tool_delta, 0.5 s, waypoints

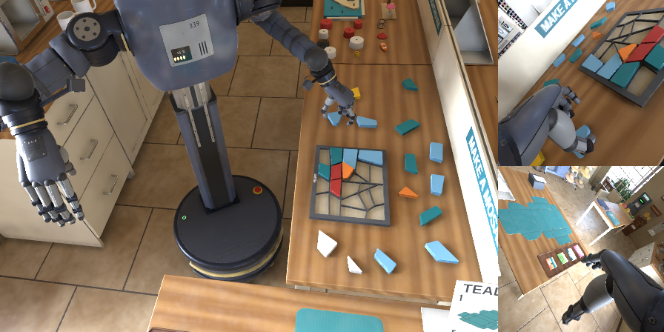R -395 573 440, 0 100 0, 36 0 -93, 96, tips 15 -12 123, 21 106 124, 4 106 125, -13 107 122, -28 104 102. L 215 931 961, -6 100 -3, -86 -3 51, 45, tips 17 -6 120, 15 -88 121, 6 -44 74, -10 -41 66, -21 -39 60. Base. Camera 978, -7 76 64, 100 9 0

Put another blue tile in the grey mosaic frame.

R500500500500500500500 L450529510505495505501t499500500i500499500m500500500r500500500l500500500 B500500500
